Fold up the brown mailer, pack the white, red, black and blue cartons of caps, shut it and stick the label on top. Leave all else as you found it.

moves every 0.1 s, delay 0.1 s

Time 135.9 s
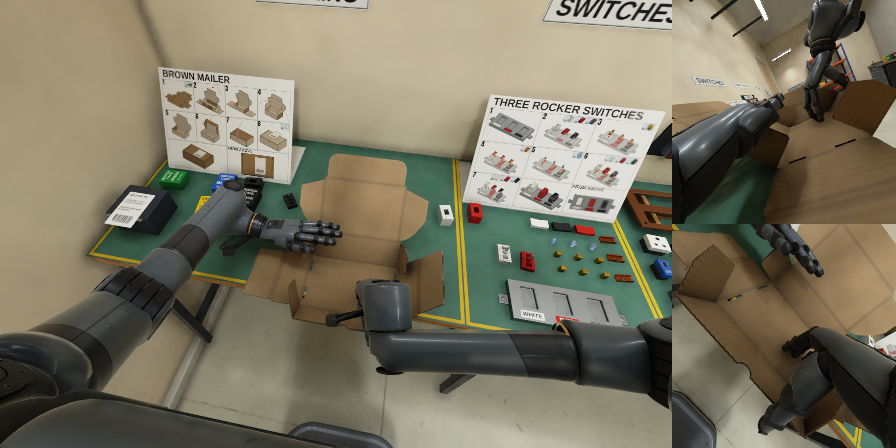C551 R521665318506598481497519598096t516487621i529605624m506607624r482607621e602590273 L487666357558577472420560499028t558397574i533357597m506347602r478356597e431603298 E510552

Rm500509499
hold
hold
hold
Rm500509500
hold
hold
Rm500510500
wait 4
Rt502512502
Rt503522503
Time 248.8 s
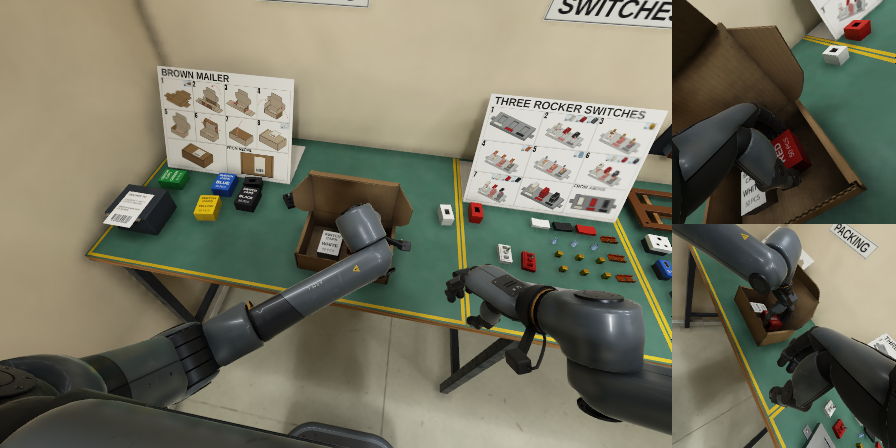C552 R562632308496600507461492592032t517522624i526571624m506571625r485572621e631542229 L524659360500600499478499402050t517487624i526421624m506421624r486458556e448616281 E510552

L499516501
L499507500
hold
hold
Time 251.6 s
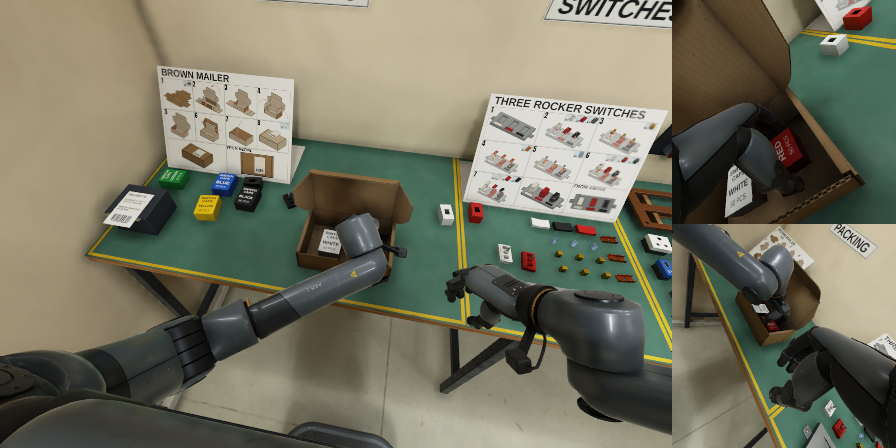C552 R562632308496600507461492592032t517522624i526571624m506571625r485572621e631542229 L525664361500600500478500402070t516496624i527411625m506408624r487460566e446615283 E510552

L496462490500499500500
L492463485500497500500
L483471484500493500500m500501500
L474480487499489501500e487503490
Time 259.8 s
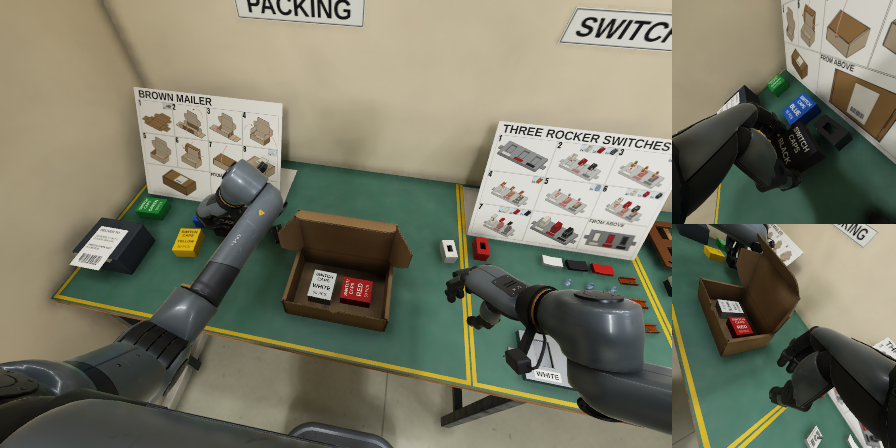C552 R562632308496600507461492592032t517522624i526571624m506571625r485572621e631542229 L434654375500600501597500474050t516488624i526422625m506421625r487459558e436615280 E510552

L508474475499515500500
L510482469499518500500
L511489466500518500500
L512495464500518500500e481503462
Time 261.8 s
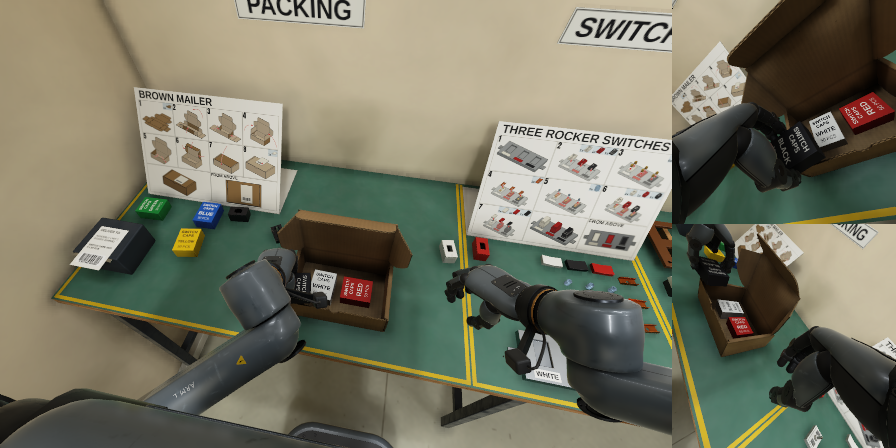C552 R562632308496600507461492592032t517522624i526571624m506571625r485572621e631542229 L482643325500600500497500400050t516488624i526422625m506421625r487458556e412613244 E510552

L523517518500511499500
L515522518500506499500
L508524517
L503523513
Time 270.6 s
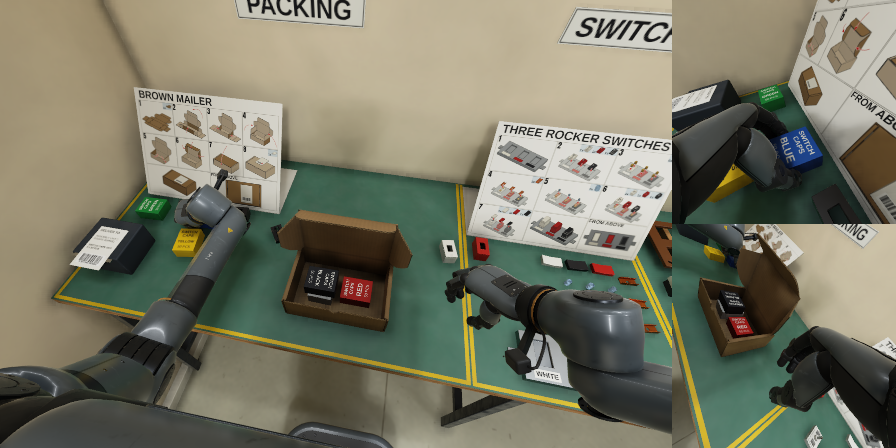C552 R562632308496600507461492592032t517522624i526571624m506571625r485572621e631542229 L413666391506591540599500485051t517488624i526421625m506420625r487460565e432615278 E510552

Lt500489499m500507499r500500497
Lr500500497
Lm500506499r500500497
hold
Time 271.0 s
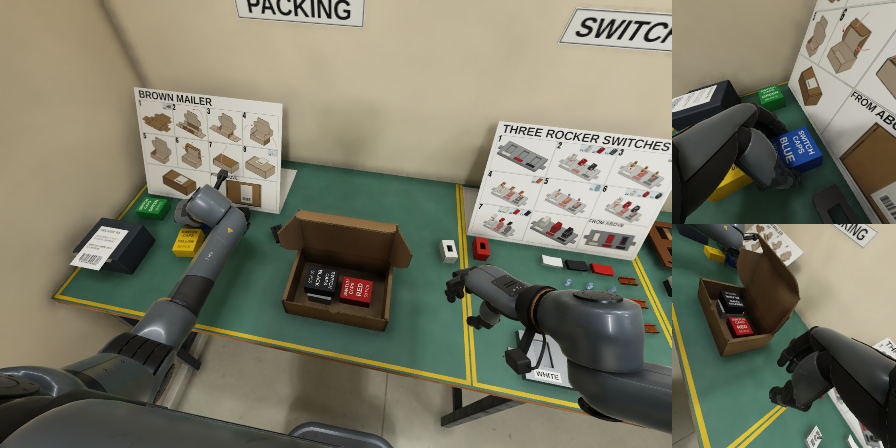C552 R562632308496600507461492592032t517522624i526571624m506571625r485572621e631542229 L413666391506591540599500485050t517488623i526421624m506421625r487460561e432615278 E510552

L500488500r500499497
L500470500
L502460496500502500500e493500494
L505459491500505500500t501489499r500499498e490502489
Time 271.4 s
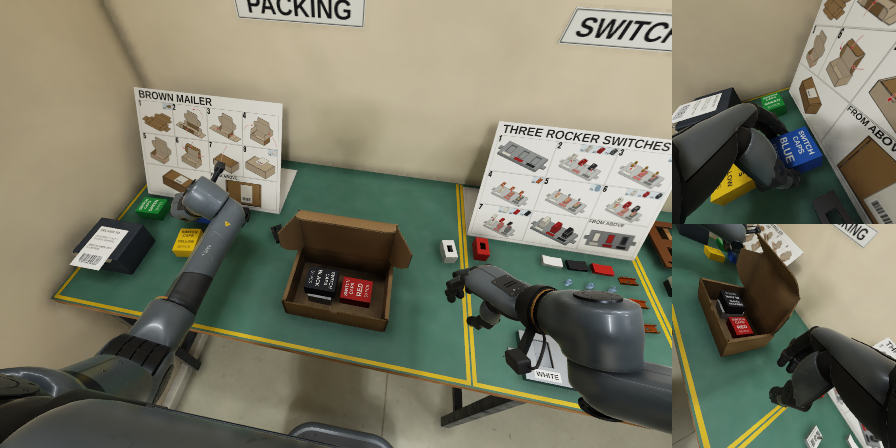C552 R562632308496600507461492592032t517522624i526571624m506571625r485572621e631542229 L414658391507591541599500484050t516488623i526421624m506421625r487459558e432615277 E510552

L511464482500509500500e490505480
L517469473500513500500
L522479466500516500500
L525488461500518500500
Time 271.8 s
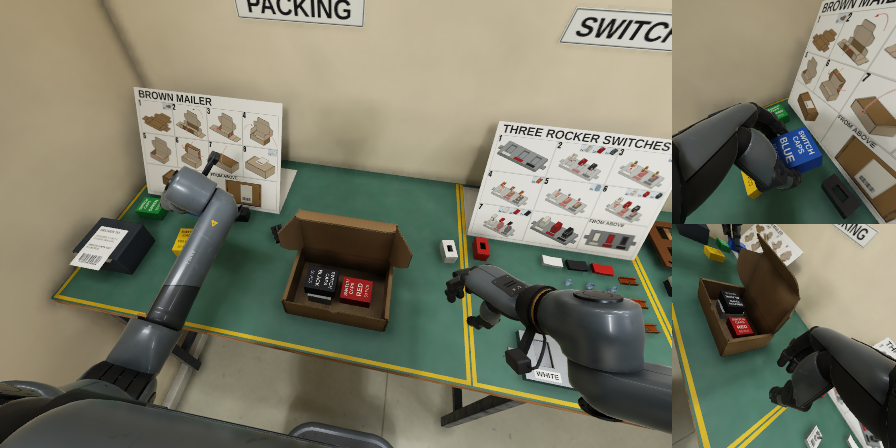C552 R562632308496600507461492592032t517522624i526571624m506571625r485572621e631542229 L419643381512591539595500469050t516488623i526421624m506421625r487458556e428617268 E510552

L527495458500518500500
L528498456499519500500e488499452
L529500456499519500500e487495452
L529500456500519500500e488491453
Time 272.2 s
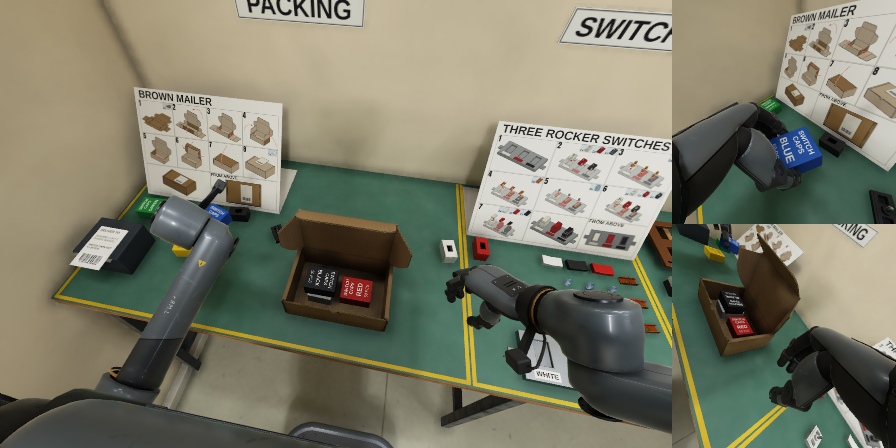C552 R562632308496600507461492592032t517522624i526571624m506571625r485572621e631542229 L431641363522591534583501445050t517488623i526421624m506421625r487458556e423619249 E510552

L529500457500518499500e488488454
L530501457500519499500
L532501460499519500500
L535501463499519500500
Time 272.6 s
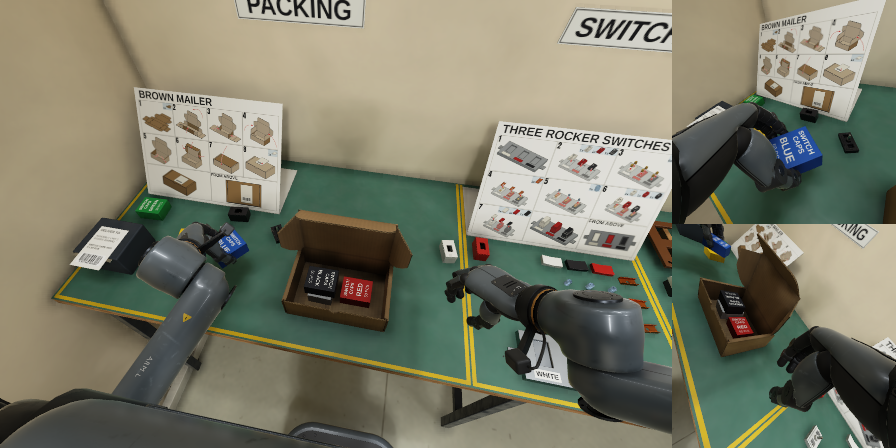C551 R562632308496600507461492592032t517522624i526571624m506571625r485572621e631542229 L444641344530591527565501424050t517488623i526421624m506421625r487458556e418614229 E510552

L539501466500519499500
L541501468500518499500e489485481
L543501472500518500500
L545502477499519500500
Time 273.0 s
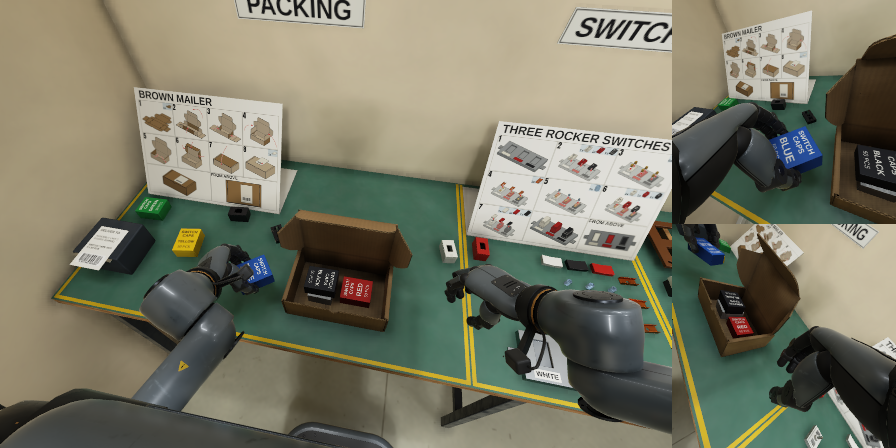C551 R562632308496600507461492592032t517522624i526571624m506571625r485572621e631542229 L461641329537591518542501409050t517488623i526421624m506421625r487458556e414607217 E510552

L547503485499519499500
L550503494500519499500
L551505501500518500500
L552506505499518500500e503516541
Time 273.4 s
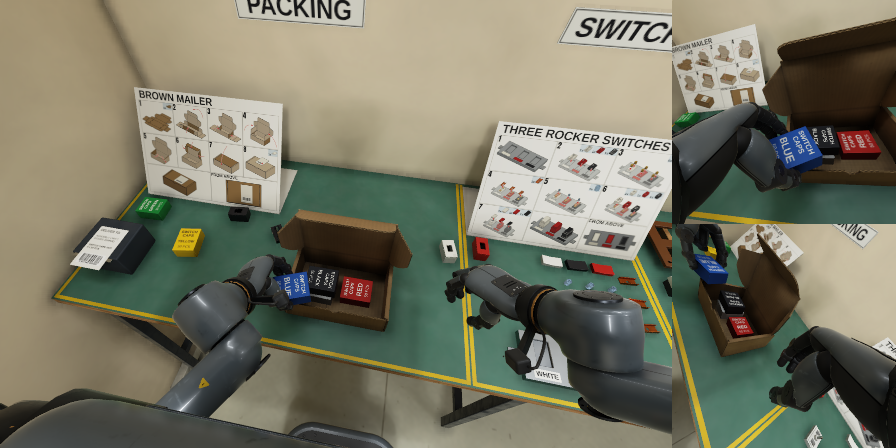C551 R562632308496600507461492592032t517522624i526571624m506571625r485572621e631542229 L482642322540591507516501401050t517488623i526421624m506421625r487458556e413608221 E510552

L552506506499518499500
L551506507500518499500
L545509510500516499500
L536514513500512500500
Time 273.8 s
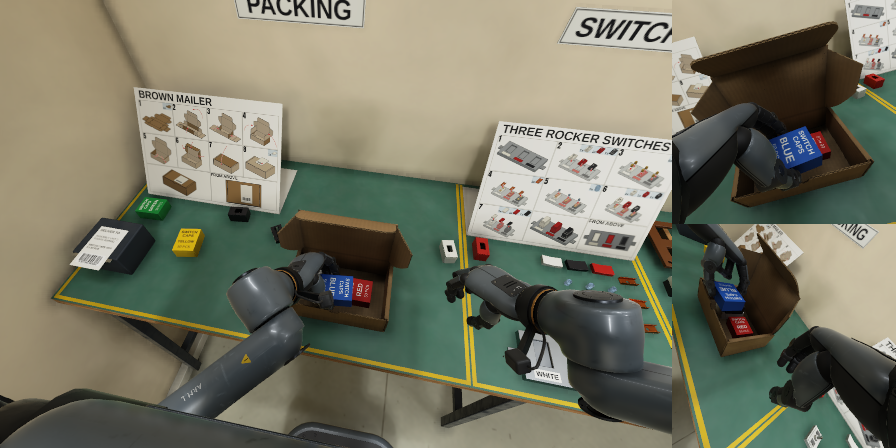C552 R562632308496600507461492592032t517522624i526571624m506571625r485572621e631542229 L504645324540591496489500401050t517488623i526421624m506421625r487458556e416615238 E510552

L524519516500507500500
L512523519500503499500
L505523516
L501521510
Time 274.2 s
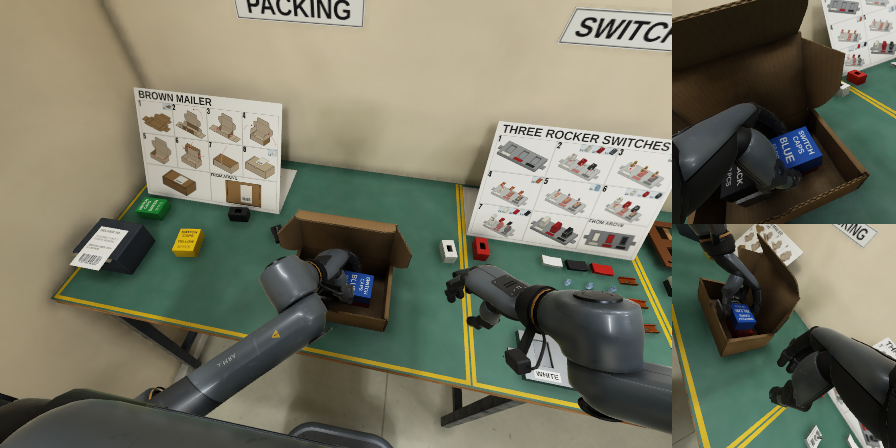C552 R562632308496600507461492592032t517522624i526571624m506571625r485572621e631542229 L513653330540591492479500402050t517488623i526421624m506421625r487458556e421618249 E510552

L500514505
hold
hold
hold
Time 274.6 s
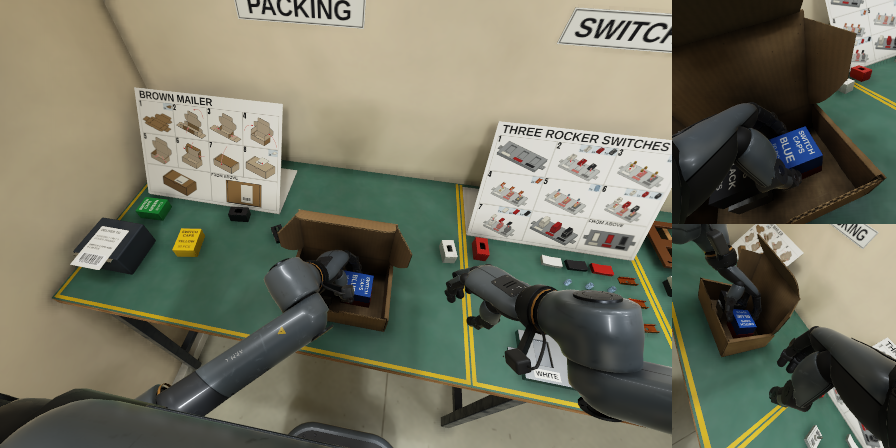C551 R562632309496600507461492592032t517522624i526571624m506571625r485572621e631542230 L513658333540591492480501402050t517488623i526421624m506421625r487458556e423618251 E510552

L500500501500500500500
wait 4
L500500500
hold
hold
hold
Lt500493500i500503500m500504499
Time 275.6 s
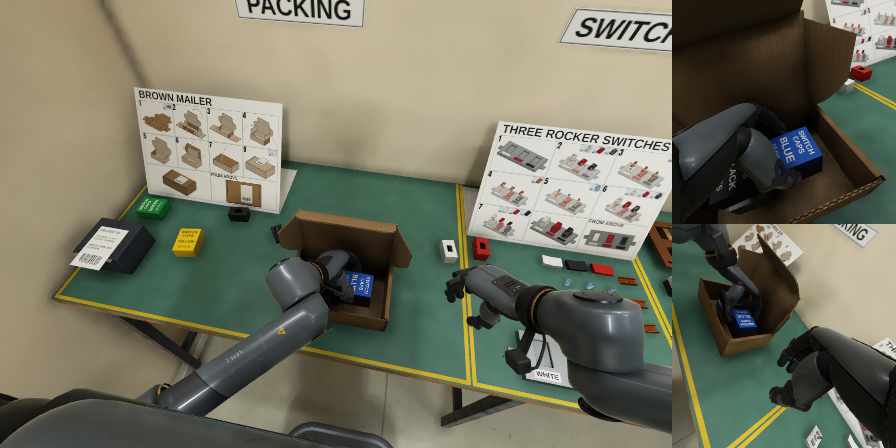C551 R562632308496600507461492592032t517522624i526571624m506571625r485572621e631542229 L514657333540591492480501402052t517489624i526421625m506421625r487458556e423618251 E510552

Lt500498500i500501500m500501500
Lt500501500i500499500m500499500
Lt500501500i500498500m500498500
Lt500502500i500498500m500498500
Lt500502500i500497500m500498500
Lt500506500i501493500m500493500r500501502
Lt500507500i501491500m500490500r500501504
Lm500492500r500501509
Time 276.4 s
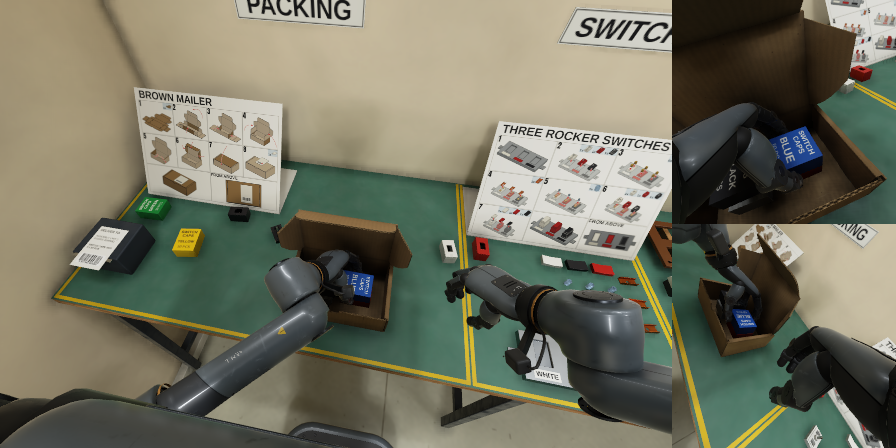C551 R562632308496600507461492592032t517522624i526571624m506571625r485572621e631542229 L514657333540591492480501402066t517495624i527413625m506413625r487459558e423618251 E510552

Lr500501509
hold
Li500499500r500500507
Lr500499506
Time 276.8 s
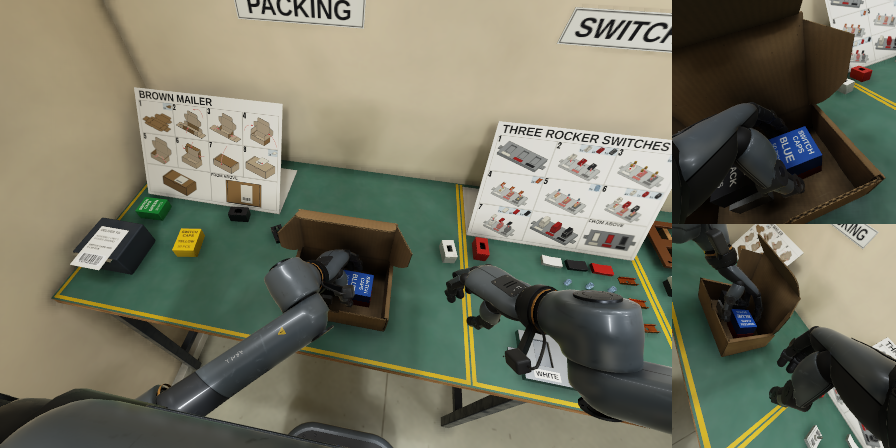C551 R562632308496600507461492592032t517522624i526571624m506571625r485572621e631542230 L514657333540591493480501402071t517498624i528410625m506409625r487460566e423618251 E510552

L499499500
L499494498499500500500
L498481493r500499502
L496471487500501499500r500500496
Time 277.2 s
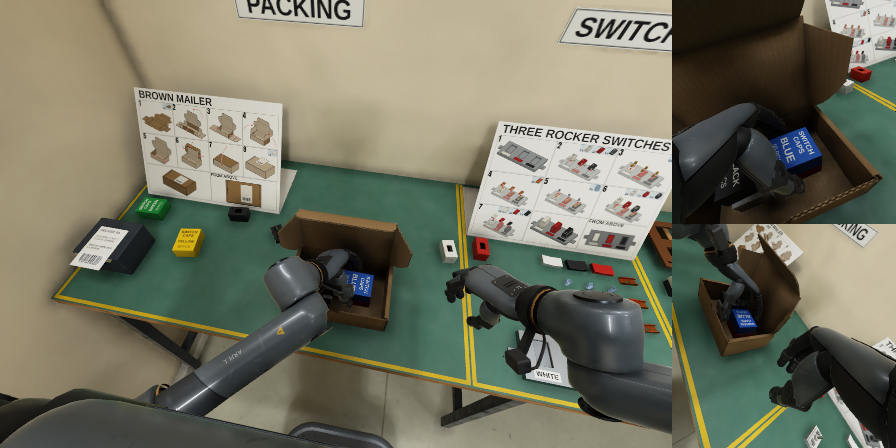C552 R562632308496600507461492592032t517522624i526571624m506571625r485572621e631542229 L513655332540591492480500402072t516498624i528409625m506409625r487459572e423618250 E510552

L492469482502504498500r500501495
L487473482505507497500
L483479486507511495500
L481484491508514493500
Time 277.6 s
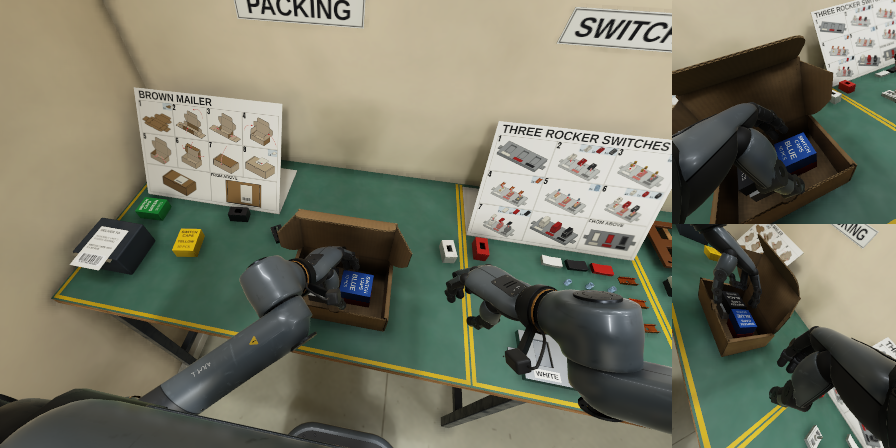C551 R562632308496600507461492592032t517522624i526571624m506571625r485572621e631542230 L509643325543590494473506404072t517498624i528409625m506409625r487460567e416615246 E510552

R500501502500499500500 L480486494509515493500
R502502505501496501500 L480486495510515493500
R505504510503492503500 L480486494510515492500
R507506514505488505500 L480486494510516492500
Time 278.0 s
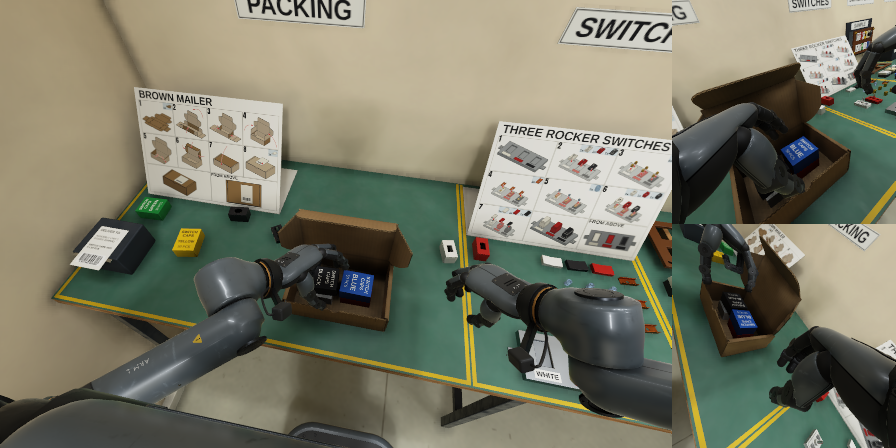C552 R563632310495600508458490590032t517522624i526571624m506571625r485572621e631542230 L501636322551586496454523414072t517498624i528409625m506409625r487460567e399603245 E510552

R508508518506486506500 L481486494509516492500
R509508520506484506500 L481486496509515492500
R509509521506483507500 L481487495510515493500
R510509521506483507500 L481486495510515493500e486424543
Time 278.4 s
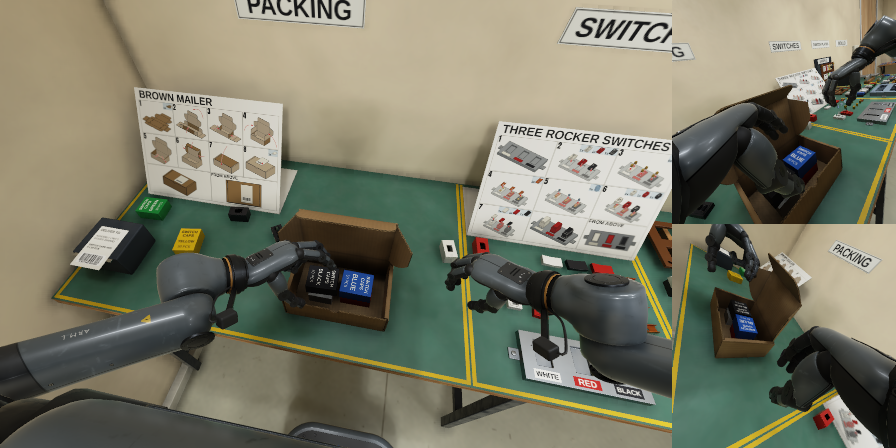C552 R566636319482597515438477575032t517522624i526571624m506571625r485572621e631549232 L491630319560580495438543434072t517498624i528409625m506409625r487460567e380570258 E510552

R510509521506483507500 L479486496509515492500e497436537
R509508521507483507500e499513510 L478486496509515492500e501455523
R508508521507484507500e496523518 L479486494509515493500
R508508521506484506500e494527520 L480487493509515493500
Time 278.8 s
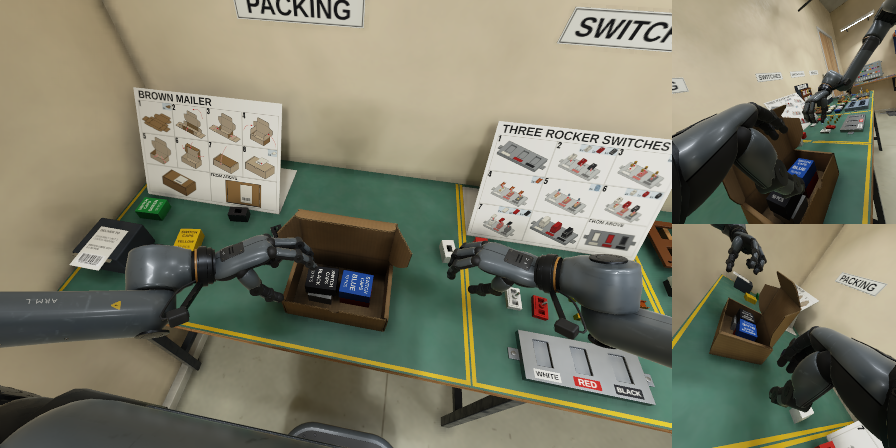C552 R570639327470594518425465557032t517522624i526571624m506571625r485572621e631555236 L483624318567574493433557452072t517498624i528409625m506409625r487460567e378552268 E510552

R509510520506483506500 L480487493509516492500
R509509522506483506500 L480487494509516492500
R509509522506483506500 L481488494509516493500
R508508519505485506500 L482488495509516494500
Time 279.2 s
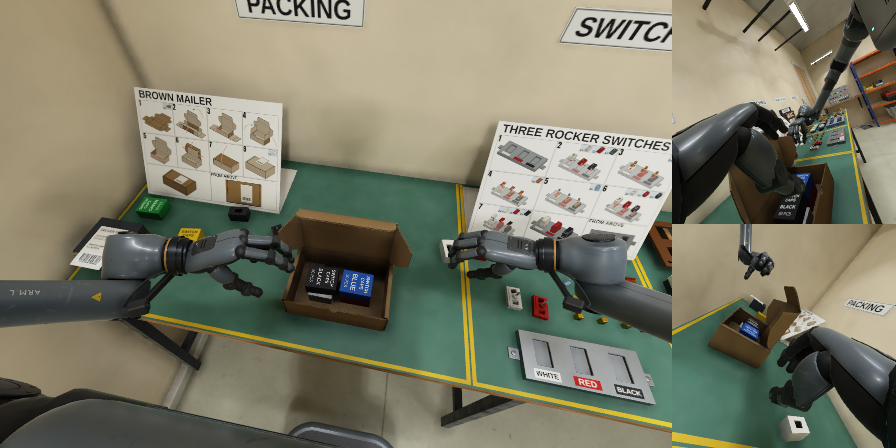C551 R573643336457589517418454533032t517522624i526571624m506571625r485572621e627567247 L474617315573568488432569477072t517498624i528409625m506409625r487460567e379546269 E510552

R505505511503492503500 L486487499509514496500
L493487505508512501500
R501499499 L504488513506509508500
R501499499500500500500 L512488520505505513500
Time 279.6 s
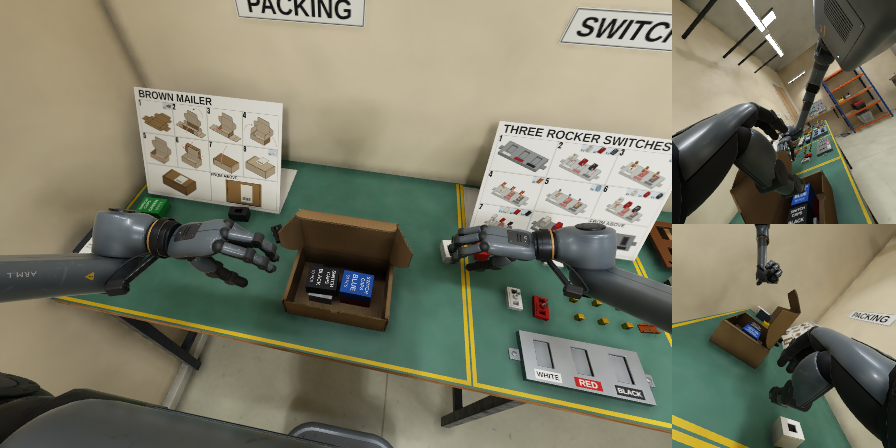C552 R575645340452586515416450522032t517522624i526571624m506571625r485572621e623573255 L470612316571568482431572499072t517498624i528409625m506409625r487460567e380545270 E510552

R501500500 L517487526506503516500
L519488529506502518500
L519488529505501518500
L519488528505501518500
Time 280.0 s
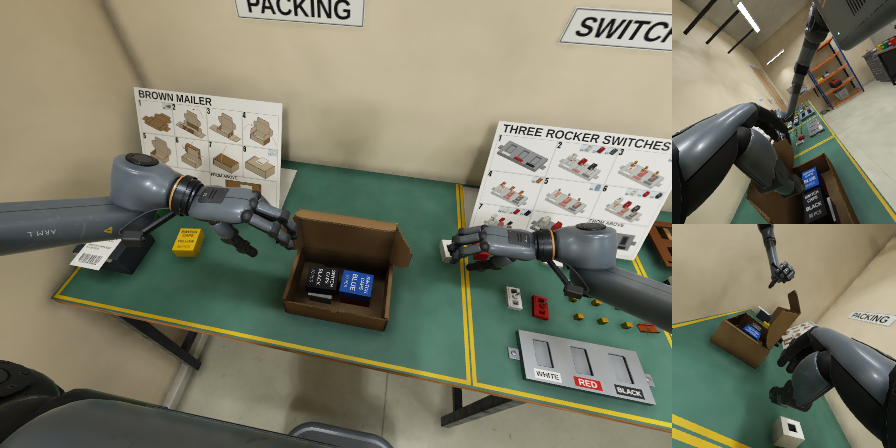C552 R575645340452586515416450522032t517522624i526571624m506571625r485572621e623573255 L476608327551585486415552509072t517498624i528409625m506409625r487460567e381546276 E510552

L520488528506502518500
L520488528506502518500
L520489527505501518500
L520489527505501519500
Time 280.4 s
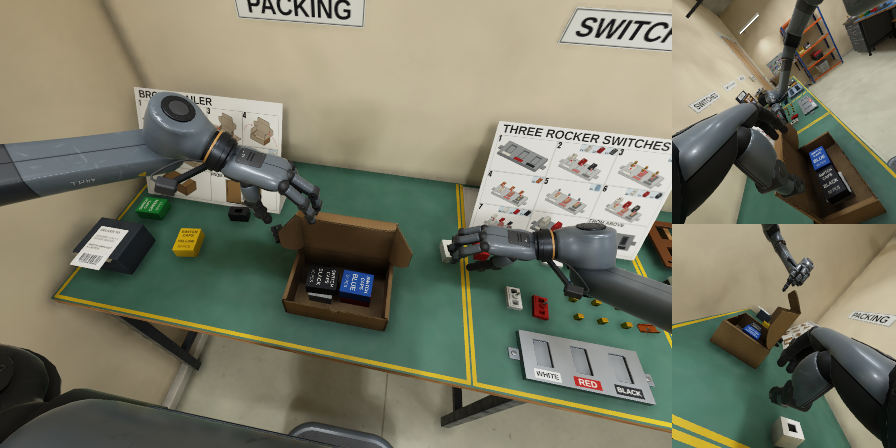C552 R575644340452586515416450522032t517522624i526571624m506571625r485572621e623573256 L484603339526596492405527515072t517498624i528409625m506409625r487460567e387547288 E510552

L520489527506502519500
L520489527506502518500
L520489527505502518500
L517491523505502516500
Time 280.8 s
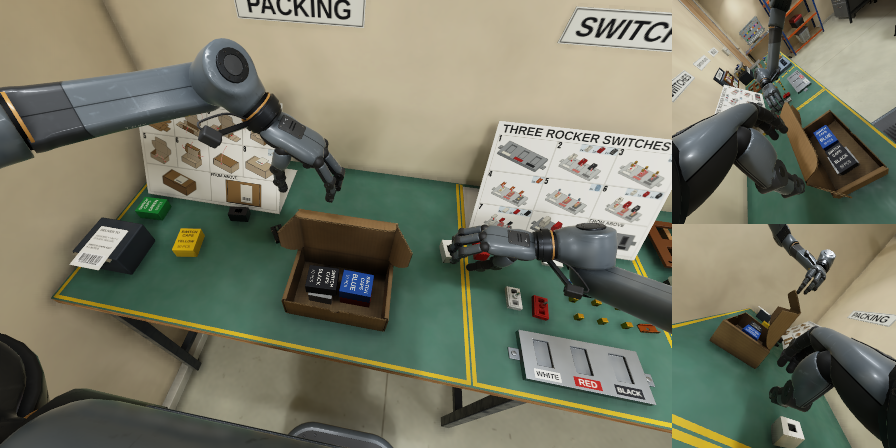C552 R575644340452586515416450522032t517522624i526571624m506571625r485572621e623573255 L492599351498600500402498519072t517498624i528409625m506409625r487460567e399545304 E510552

L510494513503501509500
hold
L498499499501500500500
hold
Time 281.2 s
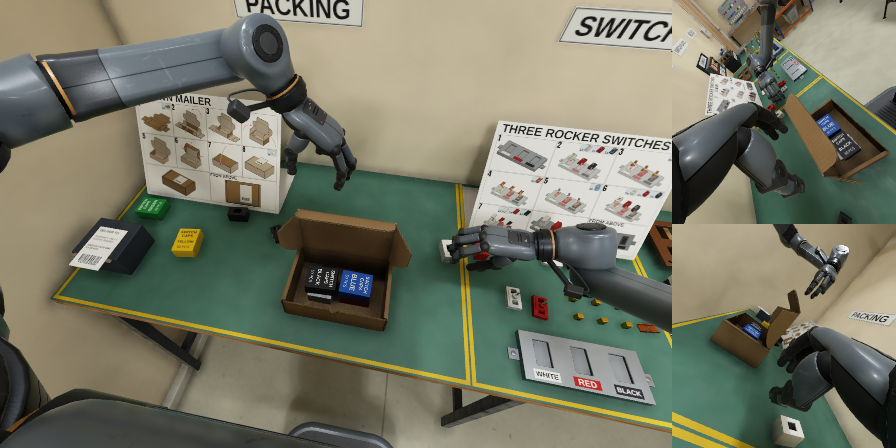C552 R575644340452586515417450522032t517522624i526571624m506571625r485572621e623573256 L495597356486599504403486520072t517498624i528409625m506409625r487460567e408542312 E510552

hold
hold
hold
R501500499 L502501499
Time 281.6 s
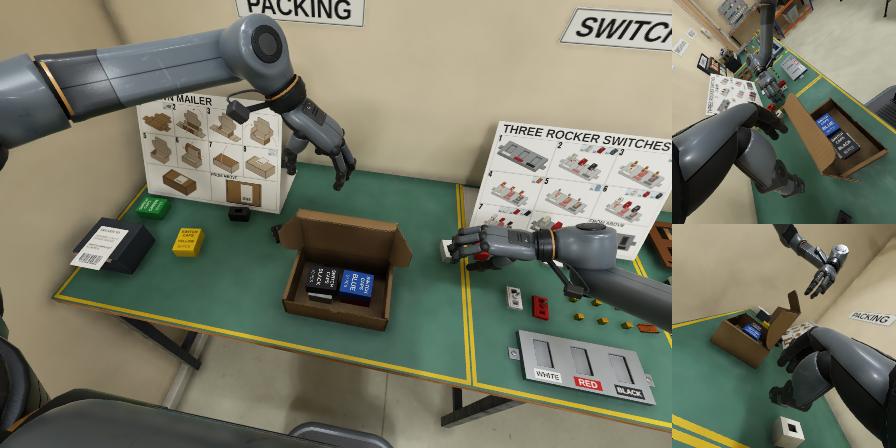C552 R575645340452586515417450522032t517522624i526571624m506571625r485572621e623573255 L495597356486599504403486520072t517498624i528409625m506409625r487460567e408542312 E510552

hold
R500499499
hold
hold
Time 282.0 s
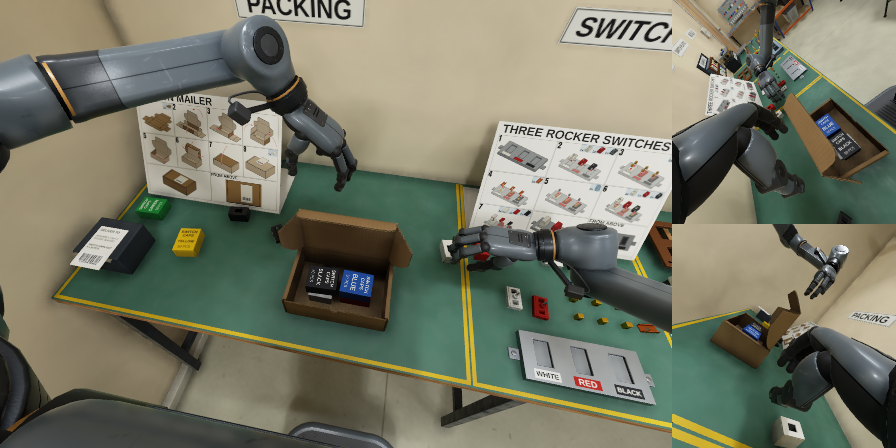C552 R575644340452586515416450522032t517522624i526571624m506571625r485572621e623573255 L495597356486599504403486520072t517498624i528409625m506409625r487460567e409542312 E510552

hold
Rt506503501i501507501m500502501 L500500500
Rt528515498i502525500m500517503r499508501
Rt547535486i505550489m500545501r497529501
Rt545552469i507561472m500571481r494559487
Rt525550465m500561474r494558478
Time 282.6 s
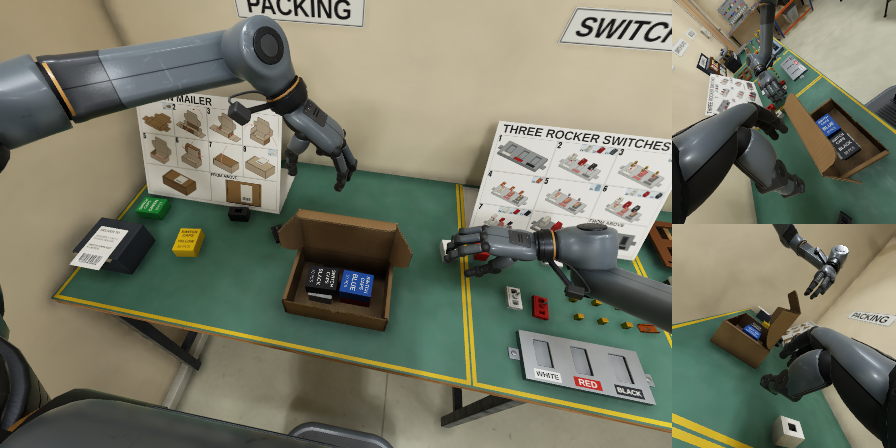C552 R575644340452586515416450522042t546536622i528598624m506592629r484583623e623573255 L495597356486599504403486520072t517498624i528409625m506409625r487460567e409542312 E510552

Rt506531477i503522482m500536474r496539476
Rt499512492i501510489m500515484r498520481
Rt498505496
Rt499504497
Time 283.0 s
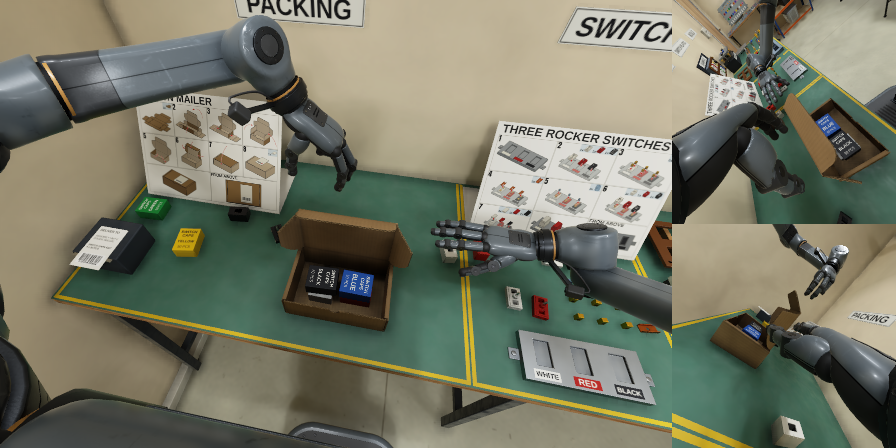C552 R575644340452586515417450522049t572583589i533644596m506654600r478643599e623573255 L495597356486599504403486520072t517498624i528409625m506409625r487460567e409542312 E510552

L500500500
L500510499
L500525498
L499532497
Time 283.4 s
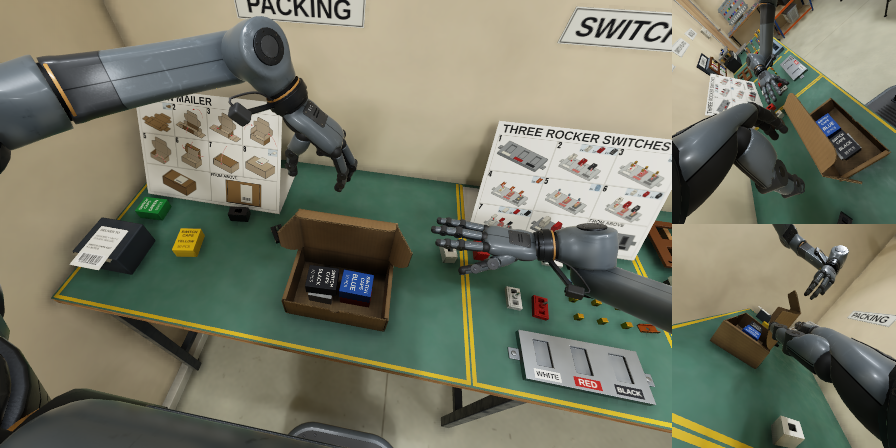C552 R575644340452586515417450522047t572587586i534645594m506657597r478647593e623572255 L495599356486599504403486520072t517498624i528409625m506409625r487460567e409543312 E510552

L499530496501500500500
L499523492502500499500
L498517489502500499500
L497511484504500499500e489496491
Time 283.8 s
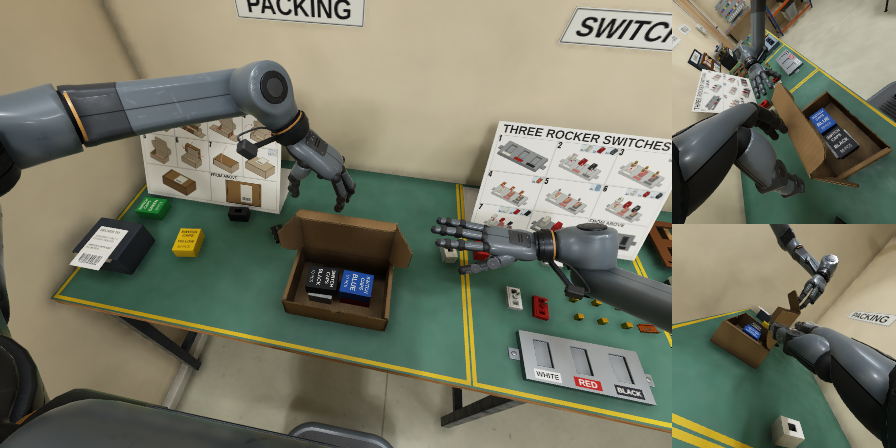C552 R575644340452586515417450522047t571587586i534645594m506657597r478647593e623572255 L495611354487599506403486520072t517498624i528409625m506409625r487460567e408547311 E510552

L495509479507500499500
L494509474509500499500
L494510471510500499500
L494512471511500499500
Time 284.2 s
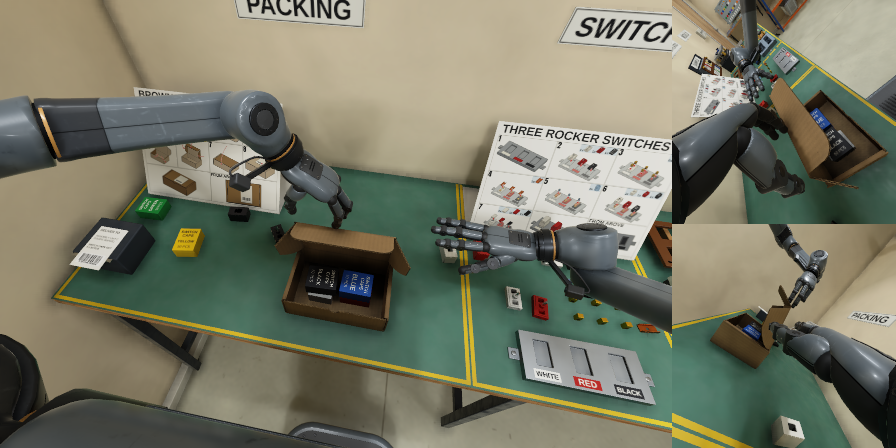C551 R575644340452586515417450522047t571587586i534645594m506657597r478647593e623573255 L493615346489598515403487518072t517498624i528409624m506409625r487460567e401545306 E510552

L493515471511500499500
L493517472510500499500
L493520473509501500500
L494518481507501500500
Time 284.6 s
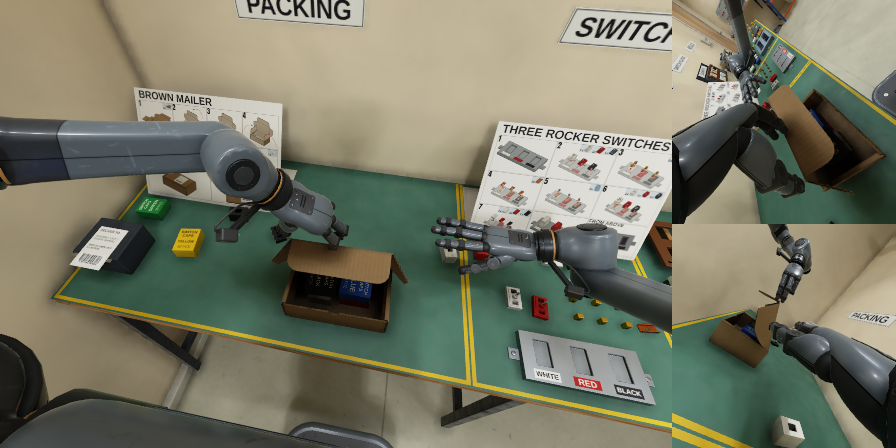C551 R575644340452586515417450522047t571587586i534645594m506657597r478647593e623573256 L491619335493595531402488515072t517498624i527410624m506409625r487460567e394542298 E510552

L495516486503501502500i500498501
L497508497499501504500i500497501
L498498509494501505500
L497489520491501506500i500497500
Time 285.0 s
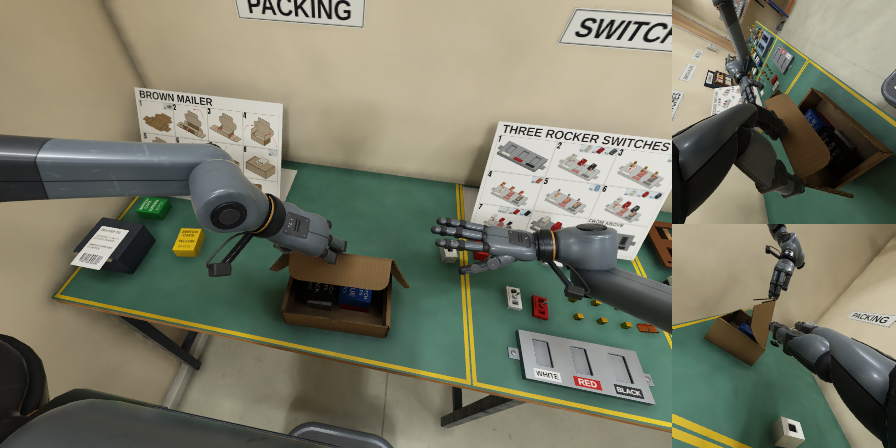C551 R575644340452586515416450522047t571587586i534645594m506657597r478647593e623573256 L491620331496592538401490514072t517498624i527410625m506409624r487460567e392541295 E510552

L494480529490500505500
L486477534490500504500m500501500
L476477536491500503500i500502500
L467481532493500502500i500502500
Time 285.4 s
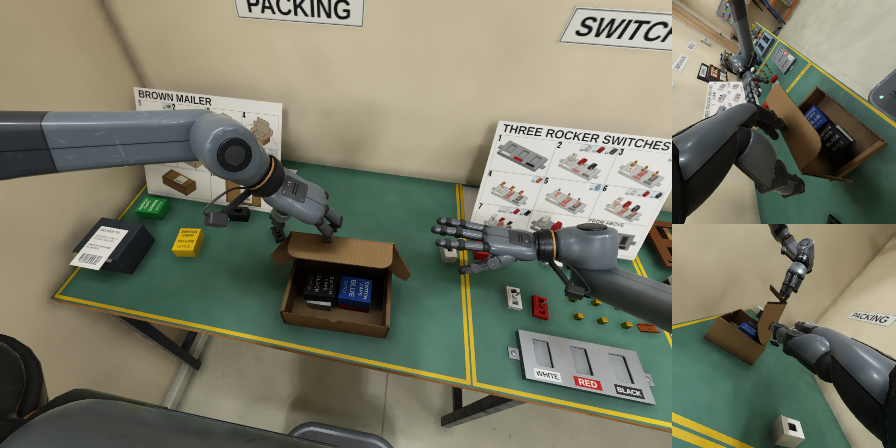C552 R575644340452586515417450522047t571587586i534645594m506657597r478647593e623572255 L487613340492597525402487517074t517498624i528406625m506408625r487460567e393541297 E510552

L459486526495500502500i500502500
L453493519497500501500
L449499513
L448503510
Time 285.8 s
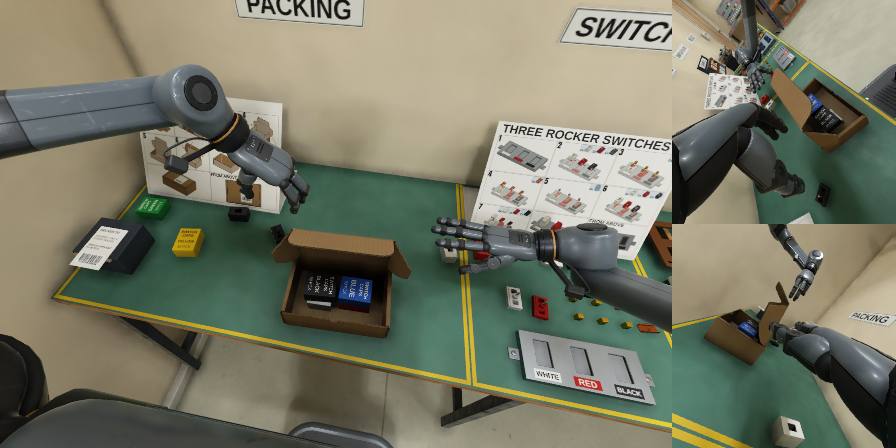C552 R575644340452586515417450522047t571587586i534645594m506657597r478647593e623572255 L471607352490598517403487518073t517498624i528409625m506409625r487460567e391540294 E510552

L450505509500500499500
L459511510498500496500
L471518510497500492500
L483527510496500488500e501514505
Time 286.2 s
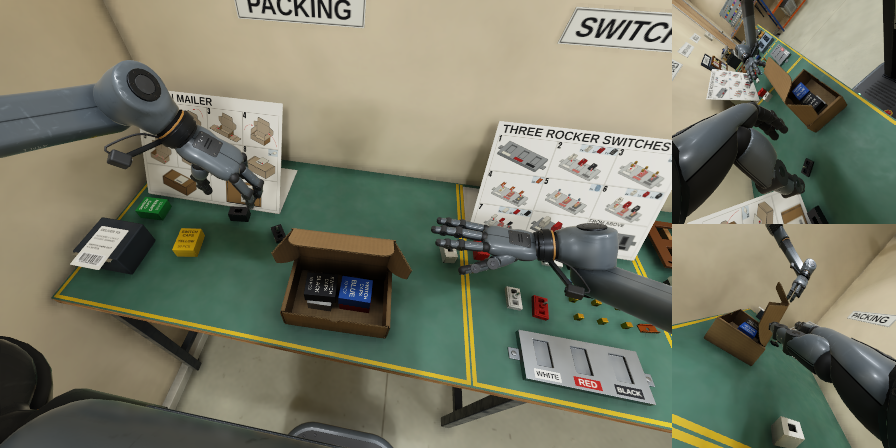C551 R575644340452586515417450522047t571587586i534645594m506657597r478647593e623573256 L451609356493599515402490518072t517498624i528409625m506409625r487460567e387539286 E510552

L492533511495499485500
L496536510494499483500
L497537509494500483500
L497537509494500483500
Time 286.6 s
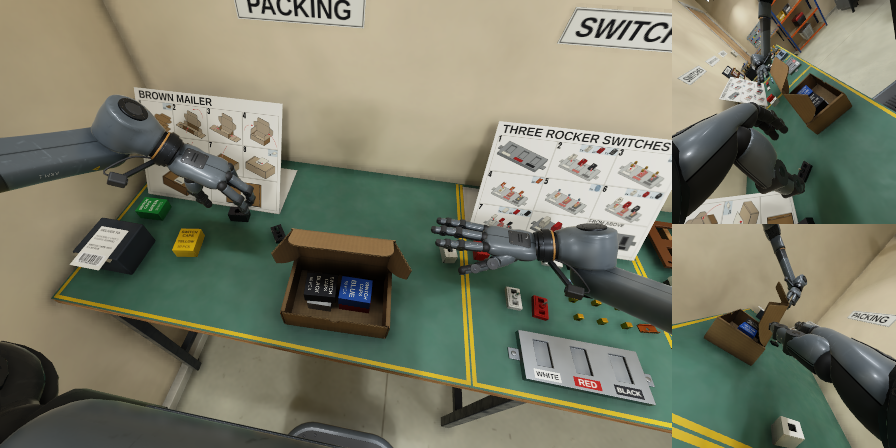C552 R575645340452586515416450522047t571587586i534645594m506657597r478647593e623573255 L446623360515599507402513517072t517498624i528409625m506409625r487460567e388548289 E510552

L497537510495499483500
L497537510494499482500
L497537509494499483500
L498526506496500488500
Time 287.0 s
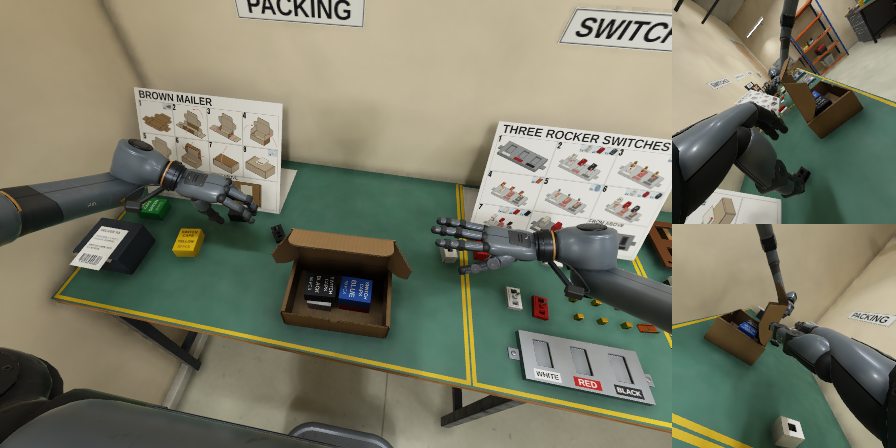C552 R575644340452586515416450522047t571587586i534645594m506657597r478647593e623573255 L446638364541591498410540514072t517498624i528409625m506409625r487460567e395566296 E510552

L500511502
hold
hold
hold
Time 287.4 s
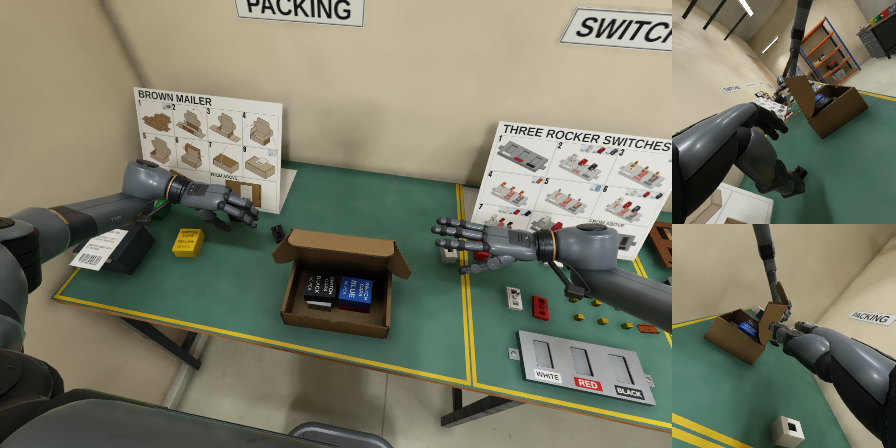C552 R575645340452586515416450522047t571587586i534645594m506657597r478647593e623573255 L446645366550586495415551513072t517498624i528409625m506409625r487460567e402576299 E510552

hold
L499500502
L498499501
hold
